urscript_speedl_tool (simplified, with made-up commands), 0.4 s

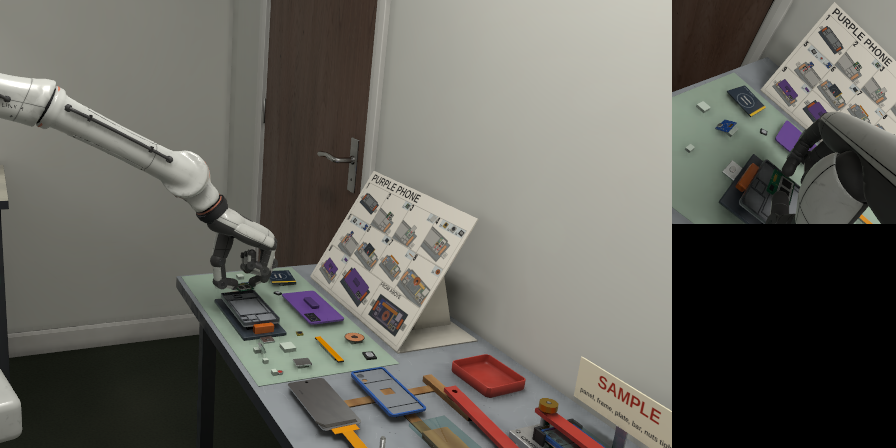R -149 565 1407, 3 100 -2, 86 -2 50, 13, tips 24 41 154, 25 87 157, 9 63 92, -15 60 82, -31 59 74. Base. Camera 1395, 2 28 96, 100 -8 0

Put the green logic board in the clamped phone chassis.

speedl(in_tool([-0.178, 0.016, 0.024, -0.03, 0.16, 0.18]), a=5)
rq_move(255)
set_thumb([0.000, 0.000, 0.000])
set_index([0.000, 0.000, 0.000])
set_middle([0.000, 0.000, 0.000])
set_ring([0.000, 0.000, 0.000])
set_little([0.000, 0.000, 0.000])
set_base([0.000, 0.000, 0.000])
